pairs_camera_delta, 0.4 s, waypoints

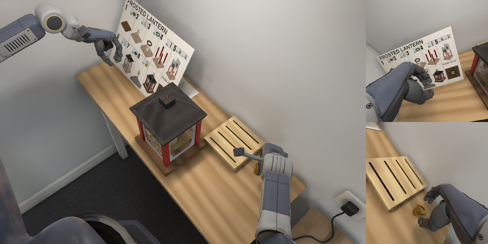R 265 143 907, -1 55 83, 43 -75 51, 45, tips 15 17 124, 24 77 125, 6 77 125, -10 40 66, -21 39 59. L -238 -214 926, 19 67 71, -65 63 -42, 16, tips 15 -31 125, 24 -62 125, 6 -62 125, -10 -40 66, -22 -39 59. Base. Camera 900, 1 -55 -83

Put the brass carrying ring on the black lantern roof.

R: position x=+0 y=+27 z=+42 rotation rx=+0.0 ry=+0.1 rz=+0.0 thumb thumb_x=+0 thumb_y=-1 thumb_z=+0 index index_x=+0 index_y=+0 index_z=+0 ring ring_x=+0 ring_y=+0 ring_z=+0 little little_x=+0 little_y=+0 little_z=+0 | L: position x=+0 y=+0 z=+0 grip=-1 thumb thumb_x=+0 thumb_y=+0 thumb_z=+0 index index_x=+0 index_y=+1 index_z=+0 middle middle_x=+0 middle_y=+0 middle_z=+0 ring ring_x=+0 ring_y=+0 ring_z=-1 little little_x=+0 little_y=+0 little_z=+0 | base forward=+0 left=+0 turn_left=+0.0
